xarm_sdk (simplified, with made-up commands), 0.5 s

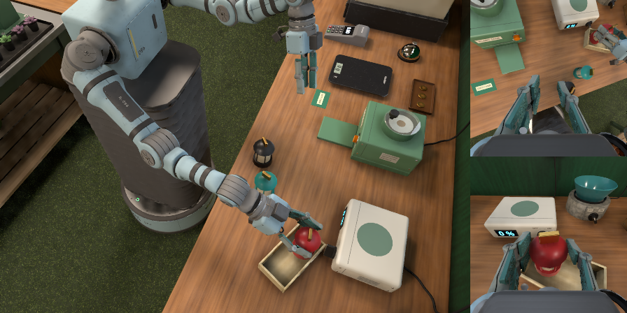R 719 -357 951, 87 0 -50, 0 -100 0, 63. L 584 -6 1113, 29 -29 -91, -28 -94 21, 32. Camera 658 -693 1752, -21 52 -83, 93 37 0
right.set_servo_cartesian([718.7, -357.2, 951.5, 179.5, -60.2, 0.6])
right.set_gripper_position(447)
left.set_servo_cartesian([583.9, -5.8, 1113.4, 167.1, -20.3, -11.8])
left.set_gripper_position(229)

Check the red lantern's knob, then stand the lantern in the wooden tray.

right.set_servo_cartesian([718.6, -355.3, 934.5, 179.1, -60.0, 1.0])
right.set_gripper_position(280)
left.set_servo_cartesian([583.4, -5.4, 1113.6, 167.0, -20.3, -11.8])
